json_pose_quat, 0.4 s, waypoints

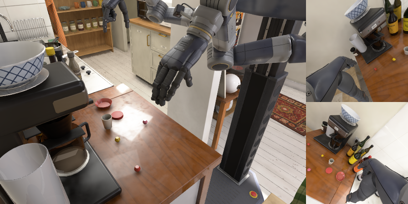R 488 -373 1266, 0 0 -100, 100 1 0, 59, tips 15 -4 124, 16 97 125, 6 44 74, -10 41 66, -21 39 60. L 564 54 1199, 0 0 -100, -100 0 0, 96, tips 15 12 123, 21 -106 124, 4 -106 125, -13 -107 122, -28 -104 102. Camera 881 381 1462, -51 -66 -56, -79 61 -1
{"right": {"position": [0.488, -0.373, 1.266], "rotation": [0.002, -0.703, -0.711, 0.000], "gripper": 0.059, "thumb": [0.015, -0.004, 0.124], "index": [0.016, 0.097, 0.125], "middle": [0.006, 0.044, 0.074], "ring": [-0.010, 0.041, 0.066], "little": [-0.021, 0.039, 0.060]}, "left": {"position": [0.564, 0.054, 1.199], "rotation": [0.000, -0.707, 0.707, 0.001], "gripper": 0.096, "thumb": [0.015, 0.012, 0.123], "index": [0.021, -0.106, 0.124], "middle": [0.004, -0.106, 0.125], "ring": [-0.013, -0.107, 0.122], "little": [-0.028, -0.104, 0.102]}}

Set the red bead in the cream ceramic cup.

{"right": {"position": [0.519, -0.310, 1.211], "rotation": [-0.001, -0.667, -0.745, 0.001], "gripper": 0.029, "thumb": [0.015, 0.018, 0.124], "index": [0.016, 0.076, 0.125], "middle": [0.006, 0.043, 0.074]}, "left": {"position": [0.565, 0.055, 1.198]}}
